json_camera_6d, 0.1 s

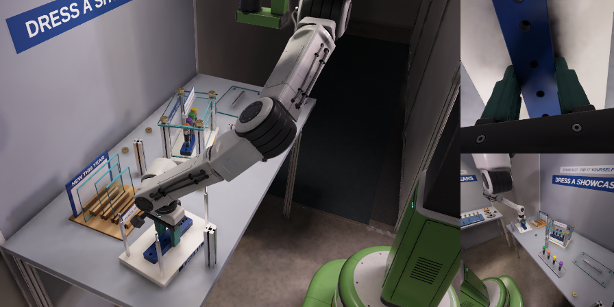R -172 233 1118, -1 79 61, -84 -34 42, 40. Base. Camera 906, 1 -79 -61
{"arm": {"position": [-0.172, 0.233, 1.118], "rotation": [-0.541, 0.513, -0.667, -0.841, -0.339, 0.421], "gripper": 0.040}, "base": [0.000, 0.000, 0.000]}

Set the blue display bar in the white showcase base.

{"arm": {"position": [-0.172, 0.233, 1.119], "rotation": [-0.541, 0.511, -0.668, -0.841, -0.341, 0.420], "gripper": 0.050}, "base": [0.000, 0.000, 0.000]}
